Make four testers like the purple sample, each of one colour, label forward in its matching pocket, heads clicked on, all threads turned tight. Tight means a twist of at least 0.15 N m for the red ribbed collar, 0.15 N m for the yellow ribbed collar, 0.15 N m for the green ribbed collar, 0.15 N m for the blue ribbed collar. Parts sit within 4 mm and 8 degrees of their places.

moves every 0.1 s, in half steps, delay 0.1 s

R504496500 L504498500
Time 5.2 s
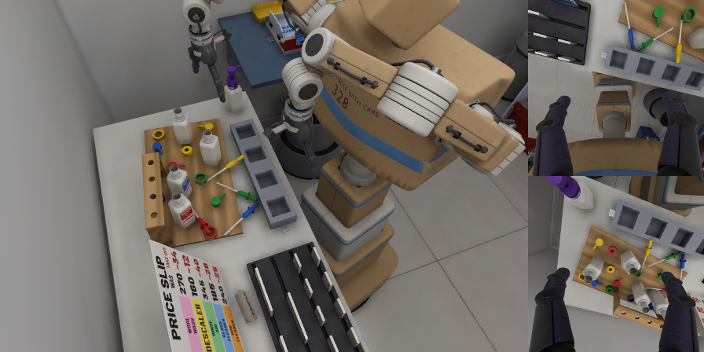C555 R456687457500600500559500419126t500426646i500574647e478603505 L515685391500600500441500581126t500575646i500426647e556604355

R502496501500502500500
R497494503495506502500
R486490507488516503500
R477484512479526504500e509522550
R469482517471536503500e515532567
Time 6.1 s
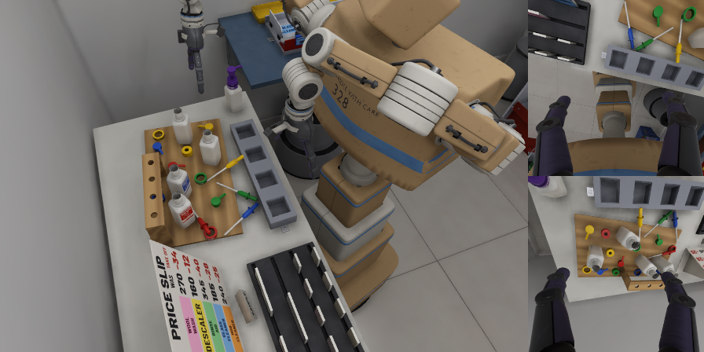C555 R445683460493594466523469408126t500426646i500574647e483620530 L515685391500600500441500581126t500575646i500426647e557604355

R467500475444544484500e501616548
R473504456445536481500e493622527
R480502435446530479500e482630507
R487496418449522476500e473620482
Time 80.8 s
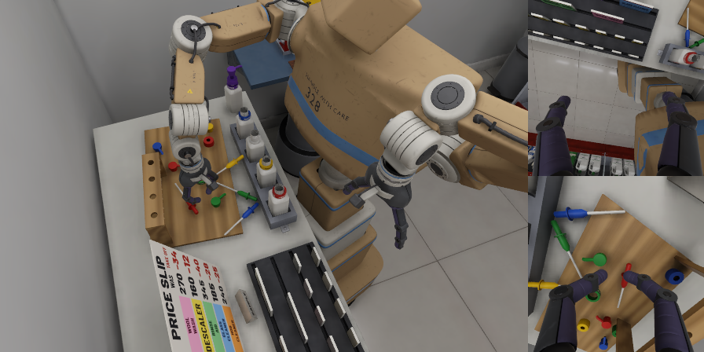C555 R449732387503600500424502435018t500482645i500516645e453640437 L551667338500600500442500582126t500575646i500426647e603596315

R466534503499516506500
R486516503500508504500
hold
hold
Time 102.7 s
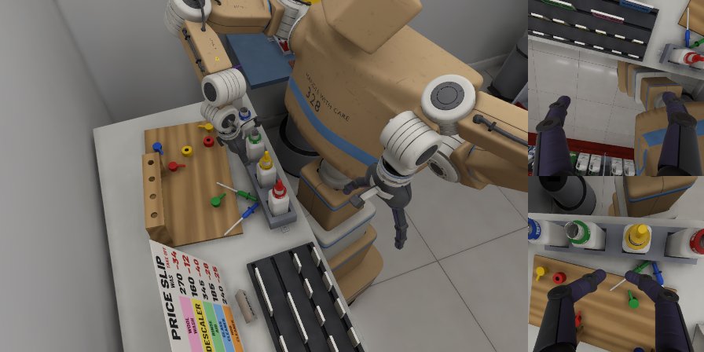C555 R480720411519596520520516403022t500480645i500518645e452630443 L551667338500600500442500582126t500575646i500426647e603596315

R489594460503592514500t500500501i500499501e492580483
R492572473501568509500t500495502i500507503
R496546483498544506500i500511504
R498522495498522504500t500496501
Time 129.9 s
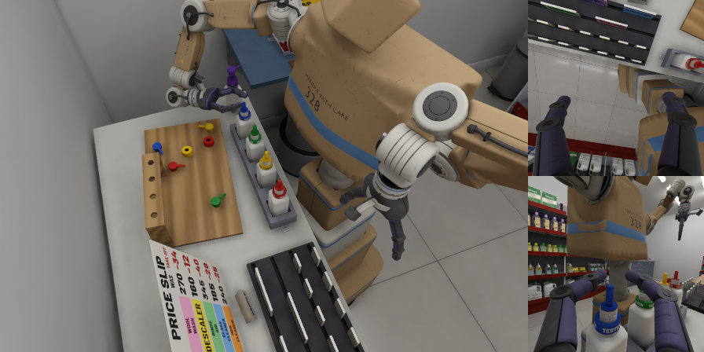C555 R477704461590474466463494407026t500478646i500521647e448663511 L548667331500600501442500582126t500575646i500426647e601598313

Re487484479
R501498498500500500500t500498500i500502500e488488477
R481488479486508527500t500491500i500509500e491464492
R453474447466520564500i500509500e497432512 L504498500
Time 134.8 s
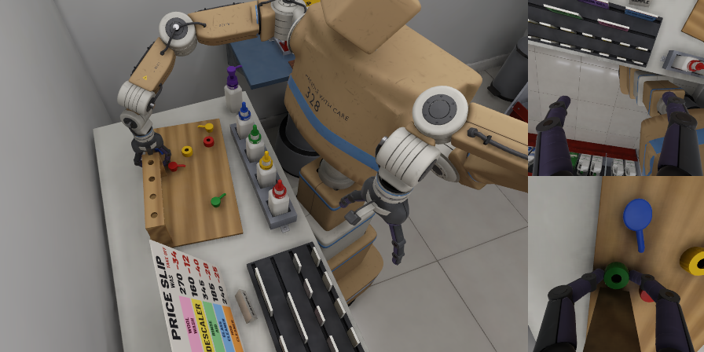C555 R408749429500600500593500536030t500477646i500524646e441651464 L548667330500600500442500582126t500575646i500426647e601597314

hold
Rt500515495i500477492
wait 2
R504478502
R506460502
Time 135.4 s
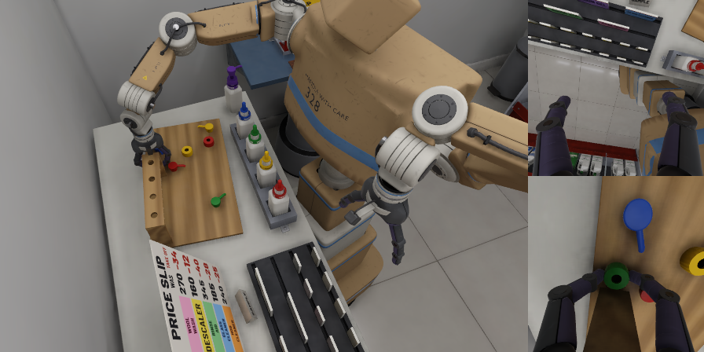C555 R408748429500600500593500536029t500477646i500523646e441650464 L548667330500600500442500582126t500575646i500426647e601597314

R511442509
R520432515
R525432517500490500500
R529436514499478497500
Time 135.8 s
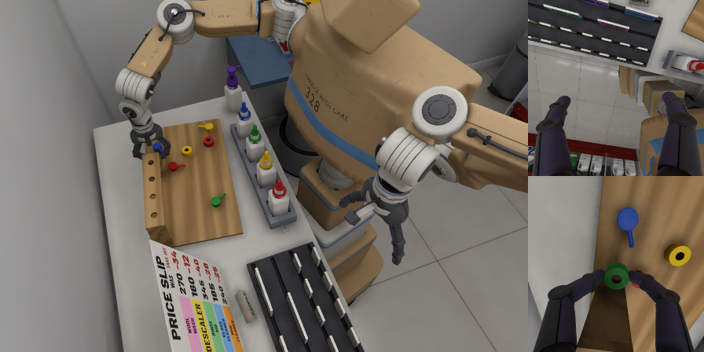C555 R410737430499600499593501536029t500477646i500523646e440641472 L548667330500600500442500582126t500575646i500426647e601597314

R525434508497464497500
R522430501496452498500
R520426498496444498500
R522426499496440498500
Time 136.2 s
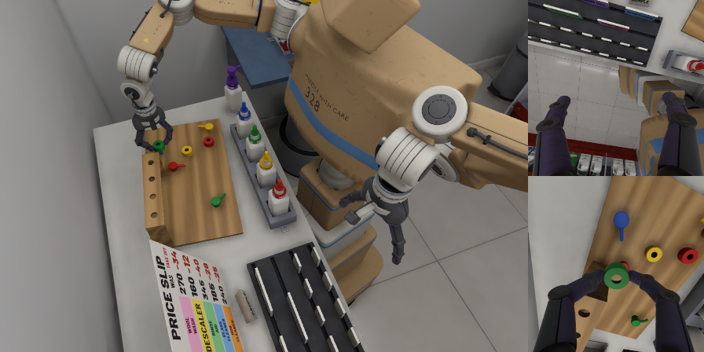C555 R415722431500600497578502562029t500477646i500523646e441632478 L548667330500600500442500582126t500575646i500426647e601597314

R528424501496432500500
R536424502495424502500
R537436505496432500500
R534448506496440500500e516462513
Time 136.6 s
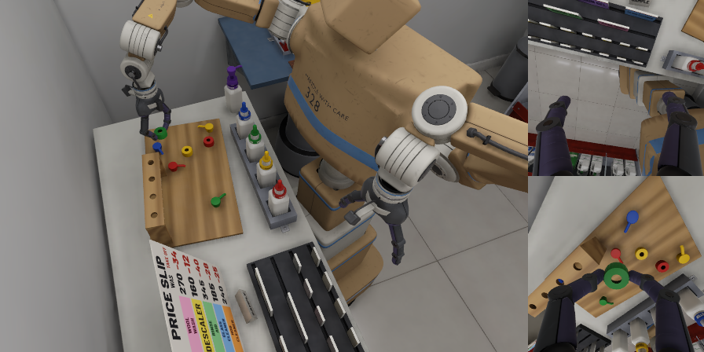C555 R421707431501600494537505593029t500477646i500523646e444622483 L548667330500600500442500582126t500575646i500426647e601597314

R538450508497432501500
R544446510497422503500
R542454509497430503500
R534466508499442502500
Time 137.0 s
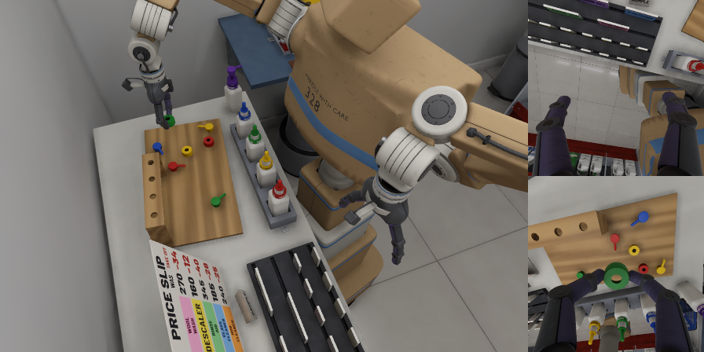C555 R429696433503600492487508599029t500477646i500523646e448615488 L548667330500600500442500582126t500575646i500426647e601597314

R538470508501434503500
R544468508500424504500
R543470507498428504500
R536480507499440502500
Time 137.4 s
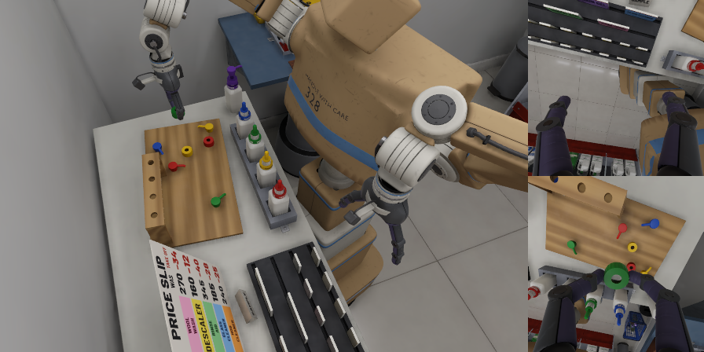C555 R437690434503600494440507580029t500477646i500523646e451610491 L548667330500600500442500582126t500575646i500426647e601597314

R538492508501436503500e511482500
R544502508502424505500
R552518511504410506500
R554532510505408504500
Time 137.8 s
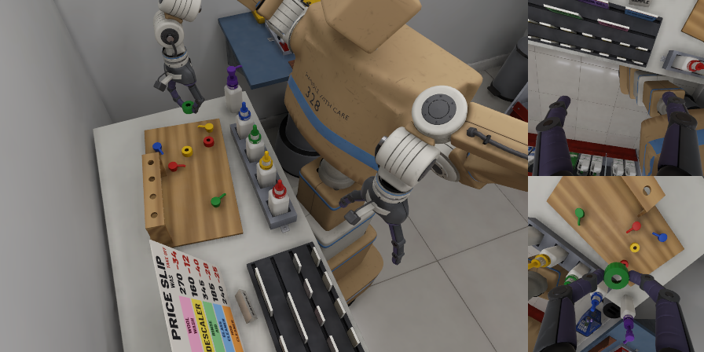C555 R446689436502600497408503539029t500477646i500523646e453607491 L548667330500600500442500582126t500575646i500426647e601597314

R544530508505428504500
R528520506504452502500
R514510504500476500500
R506502502
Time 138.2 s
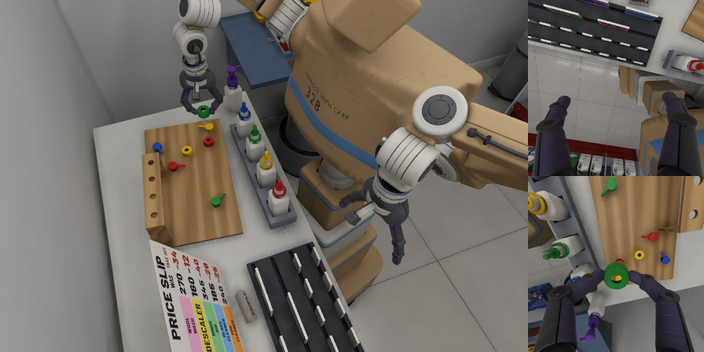C555 R454695437500600501400500492029t500477646i500523646e452608489 L548667330500600500442500582126t500575646i500426647e601597314

hold
hold
B499501500
B493505500
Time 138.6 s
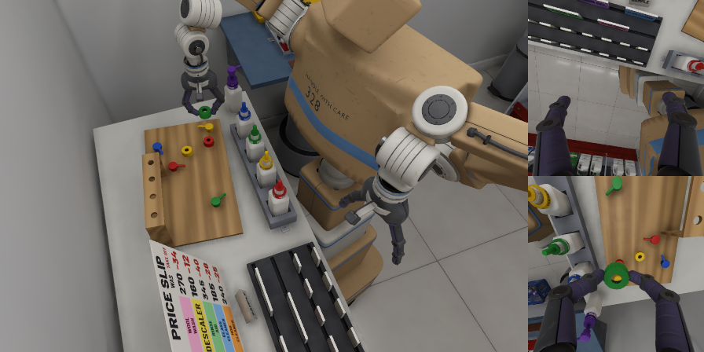C555 R454696437501600500400501491029t500477646i500523646e453608489 L548667330500600500442500582126t500575646i500426647e601597314

B483512500
B472521499
R513494501502500501500 B463527499
B459530499
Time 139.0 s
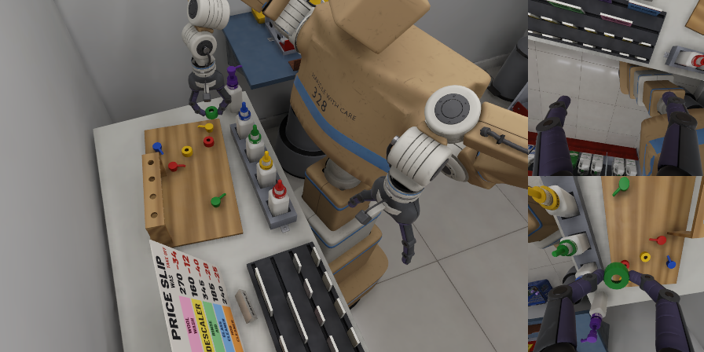C555 R464696438501600500400501491029t500477646i500523646e466608489 L558667330500600500443500582126t500575646i500426647e616597313

B459530499
B464527499
B472521500
B484512500
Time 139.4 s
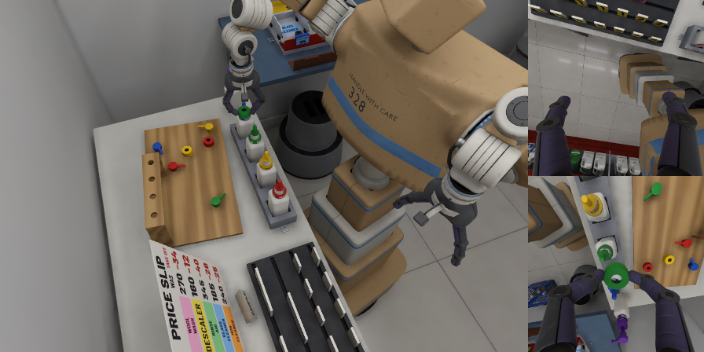C555 R486695437501600501400501491029t500477646i500523646e485608488 L580667330500600500443500582126t500575646i500426647e633597313

hold
hold
hold
hold
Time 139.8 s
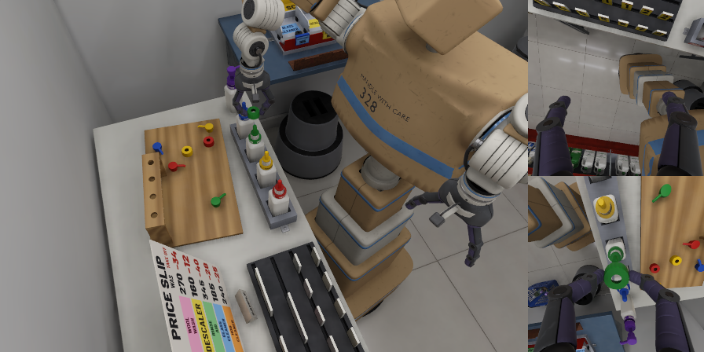C555 R487696437501600501400501491029t500477646i500523646e487608488 L581667330500600500443500582126t500575646i500426647e634597313

R508494501
hold
hold
hold
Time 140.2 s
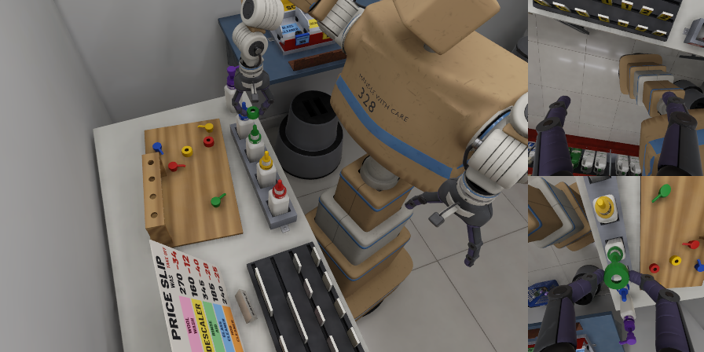C555 R488695437501600501400501491029t500477646i500523646e487608489 L582667330500600500443500582126t500575646i500426647e635597313

hold
hold
R506514502
R507532503
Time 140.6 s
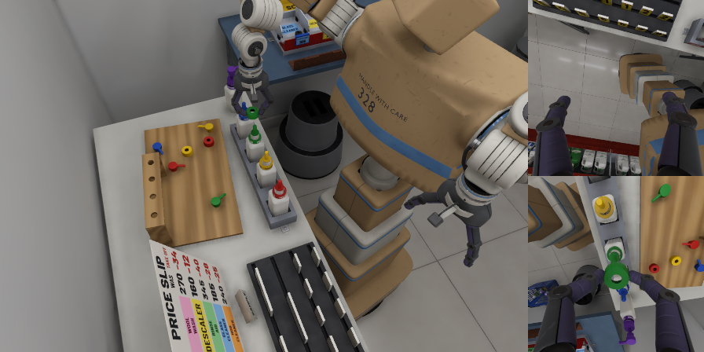C555 R488696437501600501400501491029t500477646i500523646e486609488 L582667330500600500443500582126t500575646i500426647e635597313

R507540505499500502500
R505536504
R503522503
R504506502
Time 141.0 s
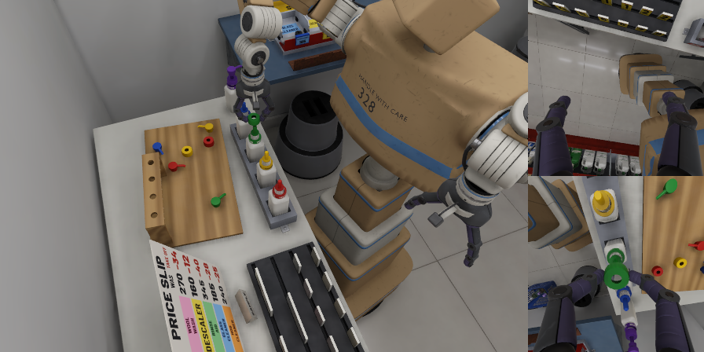C555 R489705438500600501400500491029t500477646i500523646e484613487 L582667330500600500443500582126t500575646i500426647e635597313

hold
hold
R502510501498500499500
R504524502
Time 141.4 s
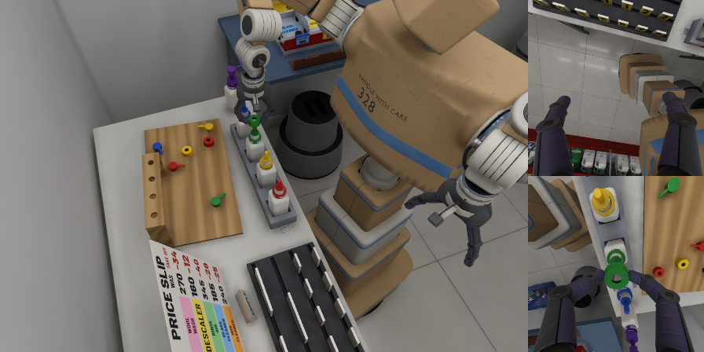C555 R489706438500600500400500491029t500477646i500523646e483613487 L582667330500600500443500582126t500575646i500426647e635597313

R504538502
R501544503
R501538503
R504526502
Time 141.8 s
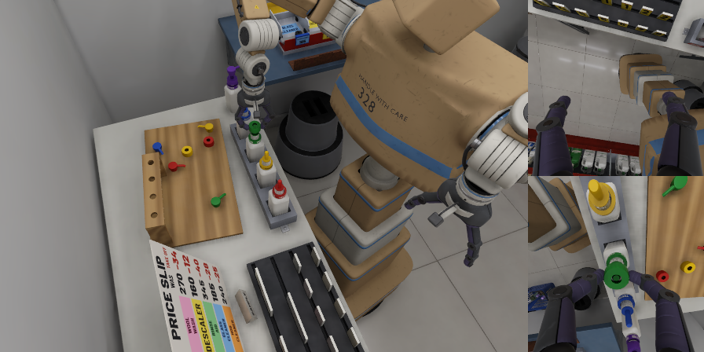C555 R489714438501600500400501491029t500477646i500523646e480619485 L582667330500600500443500582126t500575646i500426647e635597313

R504512502
hold
hold
hold
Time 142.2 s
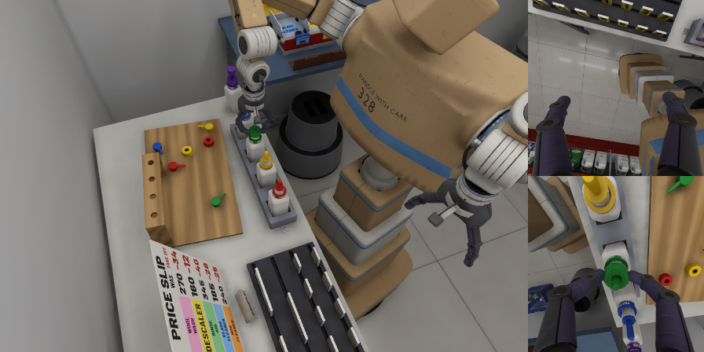C555 R489716438500600500400500491029t500477646i500523646e480620484 L582667330500600500443500582126t500575646i500426647e635597313

R500498500499548502500e502498496
R500500500500596500500
R502500501500616500500
R501498503500618500500e499502497
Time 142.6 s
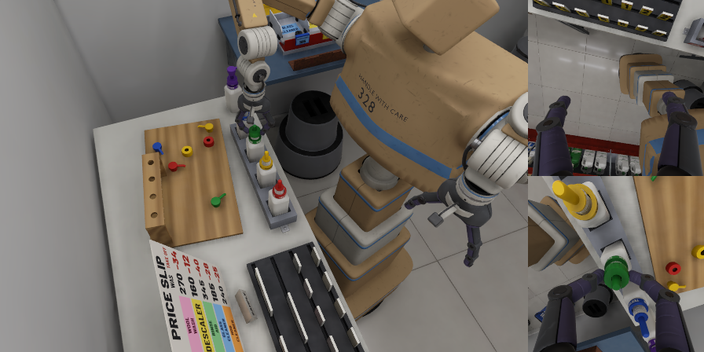C555 R489717438500600500407500536029t500477646i500523646e480620484 L582667330500600500443500582126t500575646i500426647e635597313

R501498503500616500500
R501500503500618500500
R501500503500620500500
R501498503500620500500e499502497
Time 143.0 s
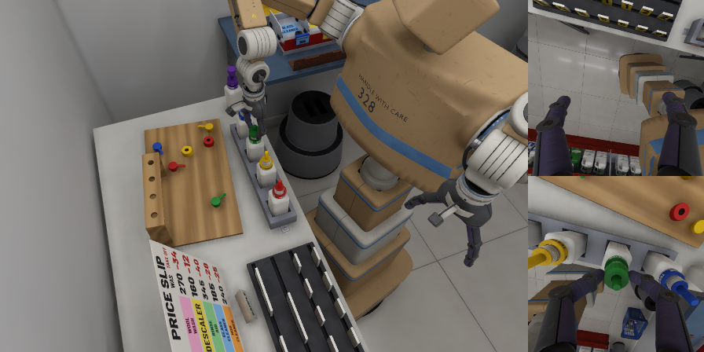C555 R489717438500600500467500594029t500477646i500523646e479622484 L582667330500600500443500582126t500575646i500426647e635597313

R501498503500620500500
R501500503500618500500
R501500503500616500500
R502498501502620501500e498502495
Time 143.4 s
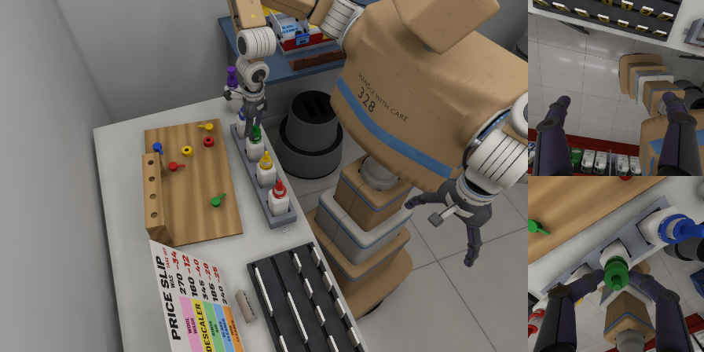C555 R489717438500600500551500586029t500477646i500523646e479623485 L582667330500600500443500582126t500575646i500426647e635597313

R504498502502620501500
R504500502500620500500e501498498
R503500503500620500500
R503498503500616500500
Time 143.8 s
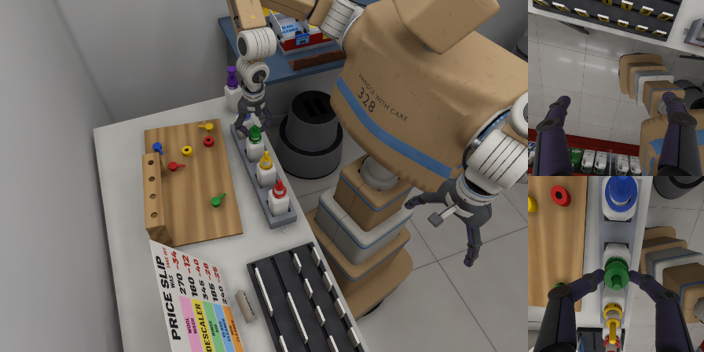C555 R489717438500600500599500514029t500477646i500523646e479622485 L582667330500600500443500582126t500575646i500426647e635597313

R504498502500616500500
R504498502500618500500
R502498501500618500500e499502497
R502500501500618500500
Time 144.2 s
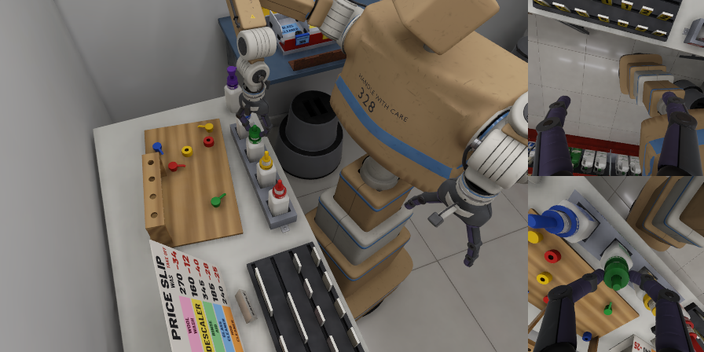C555 R489717438500600500575500434029t500477646i500523646e478624485 L582667330500600500443500582126t500575646i500426647e635597313

R502500501500618500500
R504498502500618500500e499506497
R502498501500620500500
R502498501500622500500
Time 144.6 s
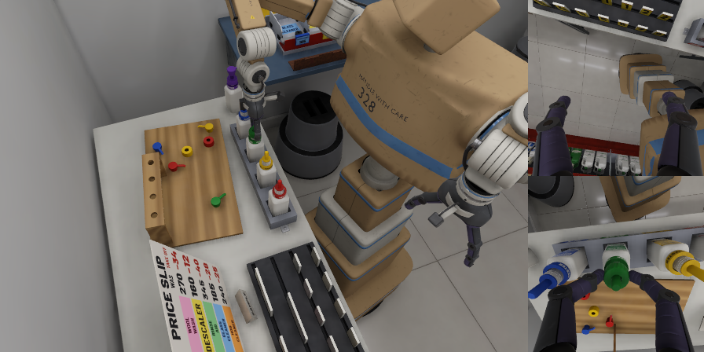C555 R489717438500600500498500400029t500477646i500523646e478625485 L582667330500600500443500582126t500575646i500426647e635597313

R502498501500620500500e500504496
R503500499500608500500t500511496i500482494
R502498501500564500500t500504499i500494499
R501498503500508500500t500499500i500501500
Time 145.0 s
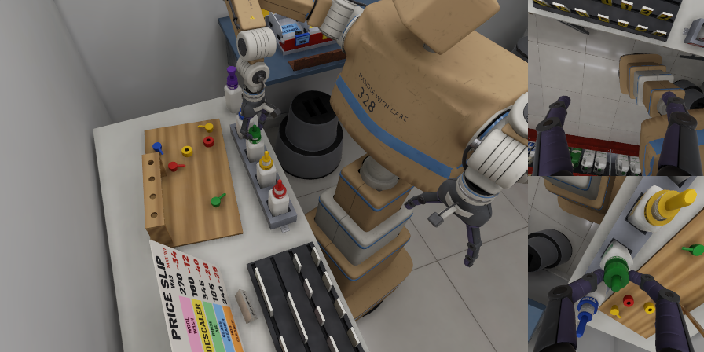C555 R489717438501600500426500433030t500477646i500523646e478626485 L582667330500600500443500582126t500575646i500426647e635597313

R501498503500450500500t500497500i500503500
R501498503500408500500t500495500i500505500e502494496
R501498503500388500500t500493500i500506500
R502498501500388500500t500495500
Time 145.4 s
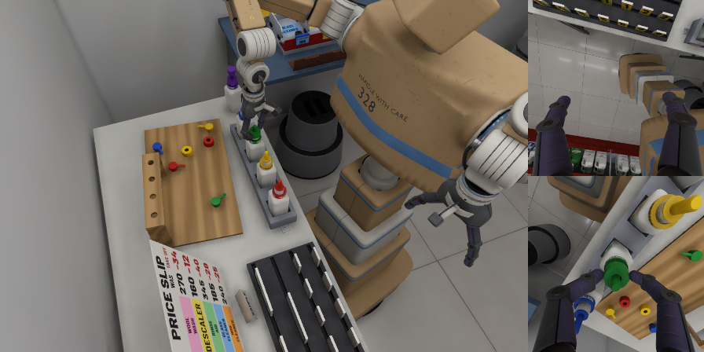C555 R489717438501600500461501408038t500473646i500527646e478625485 L582667330500600500443500582126t500575646i500426647e635597313

R502498501500386500500i500502500e502494496
R502498501500386500500
R502498501500388500500
R502498501500386500500e500498496
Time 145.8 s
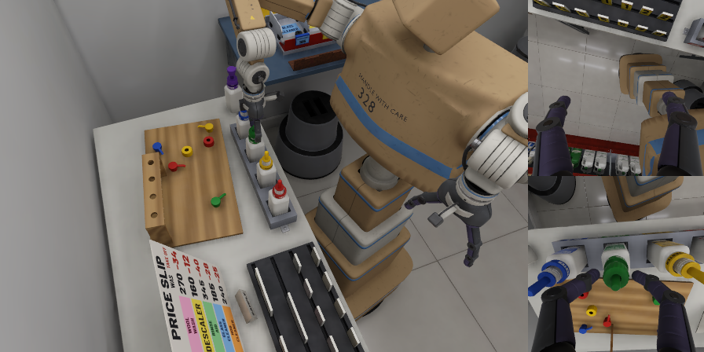C555 R489717438500600501542500409045t500469646i500530647e478624484 L582667330500600500443500582126t500575646i500426647e635597313

R502496501500384500500
R502496501500388500500e502494496
R502498501500386500500
R502498501500388500500
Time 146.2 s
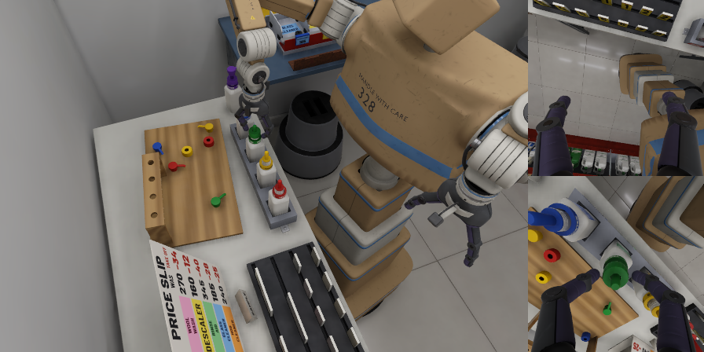C555 R489717438500600501596500472045t500469646i500530647e478623484 L582667330500600500443500582126t500575646i500426647e635597313

R502498501500386500500e501494498
R502498501500388500500
R501496503500386500500
R501498503500388500500e502494501
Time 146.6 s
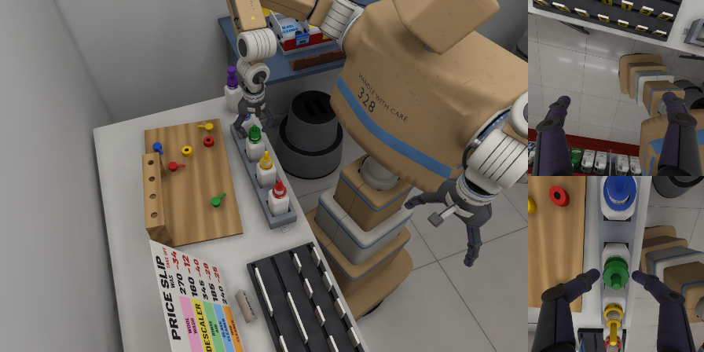C555 R489717438500600501579500561045t500469646i500530647e479623484 L582667330500600500443500582126t500575646i500426647e635597313

R502498501498388499500
R502498501500386500500
R502496501499386502500e501494498
R502498501500388500500
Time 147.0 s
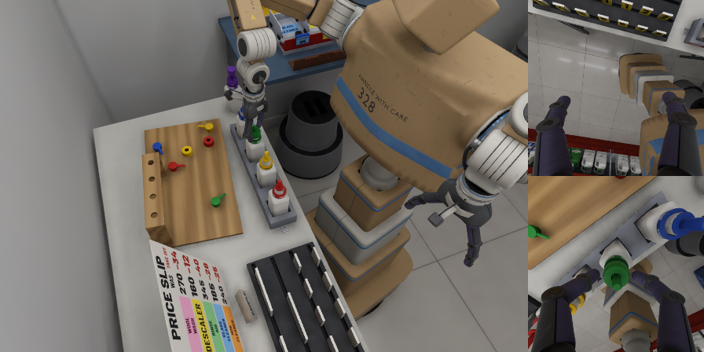C555 R489718438500600500518500598045t500469646i500530647e479622484 L582667330500600500443500582126t500575646i500426647e635597313

R501498503500386500500
R503498503500388500500e502496501
R504496502500386500500
R502498501500388500500
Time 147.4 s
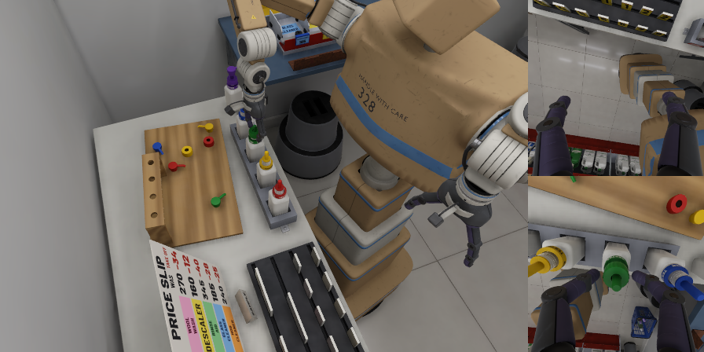C555 R489717438500600500439500579045t500469646i500530647e479621484 L582667330500600500443500582126t500575646i500426647e635597313

R502498501500386500500
R502498501498386499500t500505500i500495500e496514505
R502498501500386500500
R501498503500394500500i500495500
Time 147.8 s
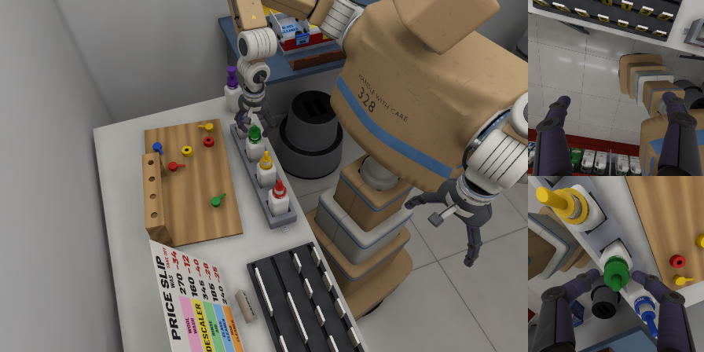C555 R489718438500600500400500496038t500472646i500527647e479622484 L582667330500600500443500582126t500575646i500426647e635597313

R502496501500434500500t500504500i500495500
R502498501500474500500t500504500i500495500
Rt500504500i500495500
Ri500495498
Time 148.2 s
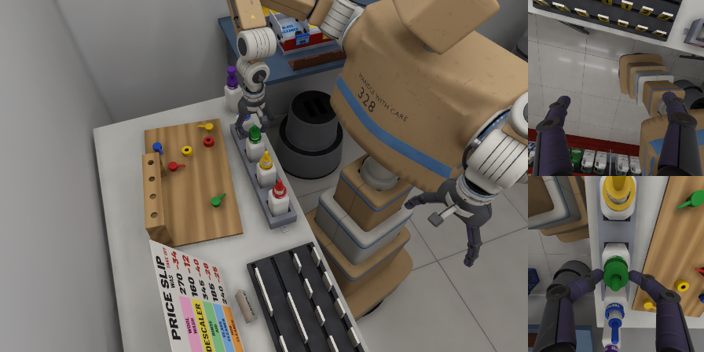C555 R489717438500600500406500467032t500475646i500524647e479622484 L582667330500600500443500582126t500575646i500426647e635597313

R502498501500508500500t500508497i500487495
R502498501500548500500t500514495i500479492
R501498503500590500500t500515494i500478492e500500500
R501498503500612500500t500515495i500478492
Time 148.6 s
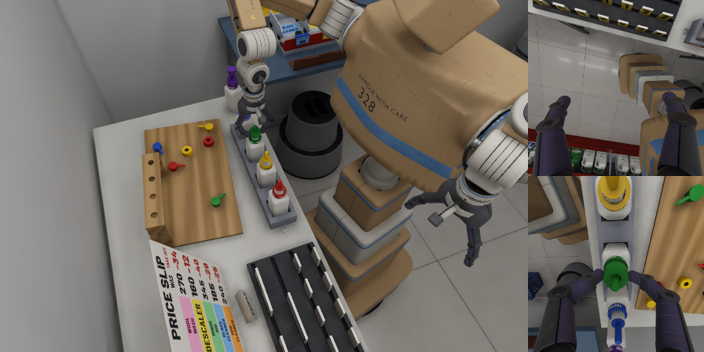C555 R489718438500600500401500490030t500476646i500523646e479623485 L582667330500600500443500582126t500575646i500426647e635597313

R504498502500616500500
R504498502500614500500
R502498501500614500500e499500497
R502498501499614502500
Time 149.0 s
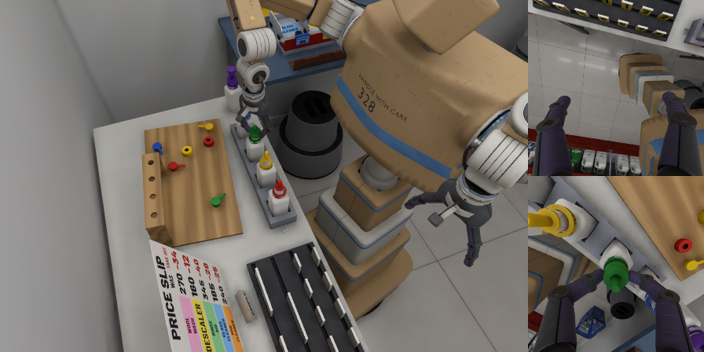C555 R489718438500600500426500568029t500477645i500523646e478624485 L582667330500600500443500582126t500575646i500426647e635597313

R502498501499614502500
R502498501500616500500
R501498503500614500500e499504497
R502498501500614500500
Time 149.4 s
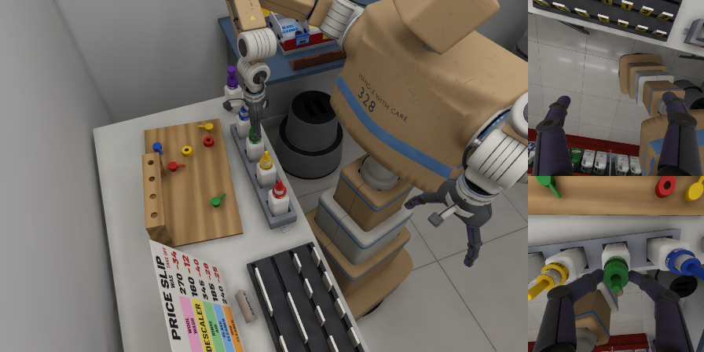C555 R489718438500600500502500600029t500477645i500523646e478625485 L582667330500600500443500582126t500575646i500426647e635597313

R502496501500616500500
R502496501500616500500e501498498
R502498501500616500500
R504498502500616500500
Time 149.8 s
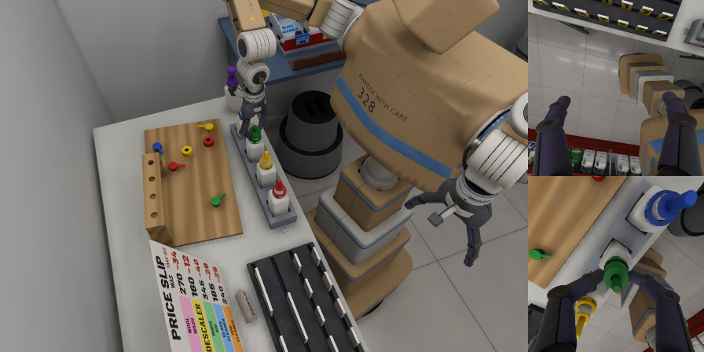C555 R489718438500600500583500556029t500477645i500523646e478625485 L582667330500600500443500582126t500575646i500426647e635597313

R504498502500616500500
R501498503500616500500e499502497
R502498501500614500500
R502498501500614500500
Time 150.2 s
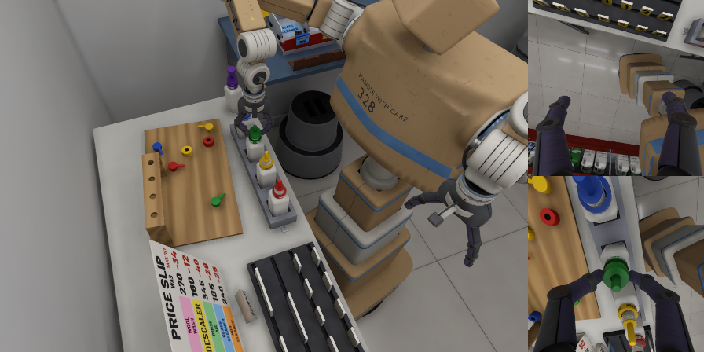C555 R489718438500600500597500475029t500477645i500523646e477626485 L582667330500600500443500582126t500575646i500426647e635597313

R502498501500616500500
R501498503500616500500e500502500
R502498501500618500500
R502498501500614500500
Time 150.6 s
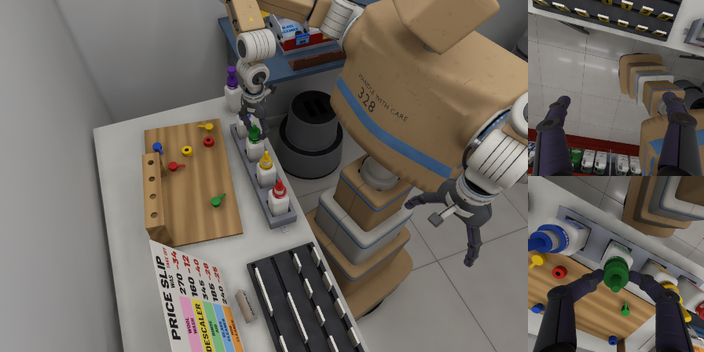C555 R489718438500600500544500410029t500477645i500523646e477627485 L582667330500600500443500582126t500575646i500426647e635597313

R502498501500614500500
R502498501500614500500e498500504
R503498503500614500500
R504498502500614500500
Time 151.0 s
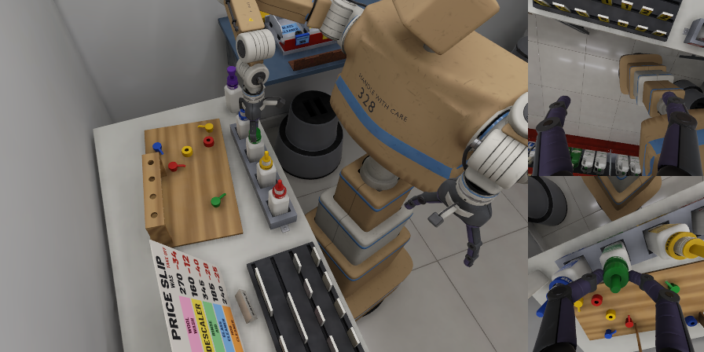C555 R489718438501600500473500404029t500477645i500523646e477628485 L582667330500600500443500582126t500575646i500426647e635597313

R502498501500608500500t500511497i500483495
R501498503500562500500t500504499i500494499
R502498501499510502500t500499500i500501500e501494498
R502498501499448502500t500497500i500503500
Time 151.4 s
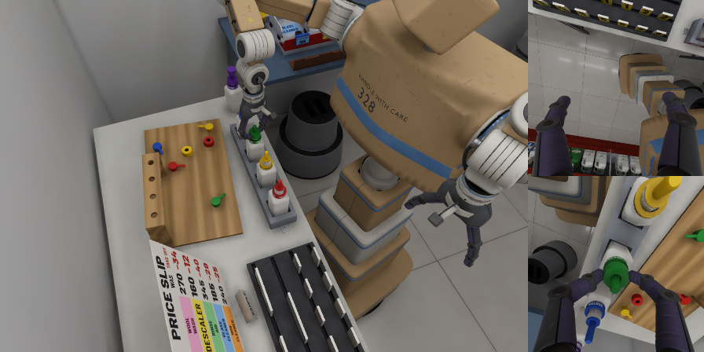C555 R489718438501600500423500436031t500476646i500523646e477628486 L582667330500600500443500582126t500575646i500426647e635597313

R502496501500404500500t500495500i500505500
R502498501500388500500t500494500i500506500
R501498503500388500500e502494496
R501498503500384500500t500498500
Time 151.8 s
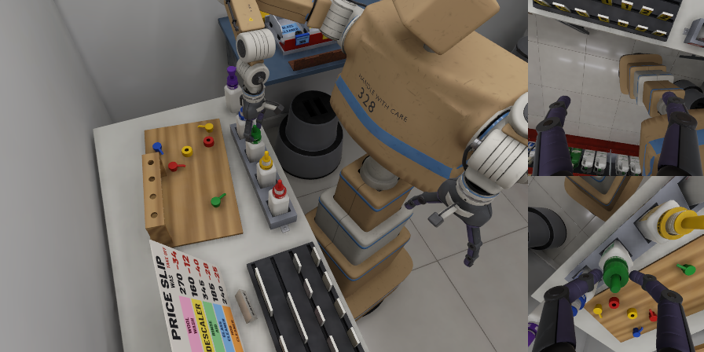C555 R489718438500600500491500400043t500470646i500529646e477628485 L582667330500600500443500582126t500575646i500426647e635597313

R502498501500384500500i500501500
R504498502500384500500
R504496502500384500500e502492494
R502496501500384500500
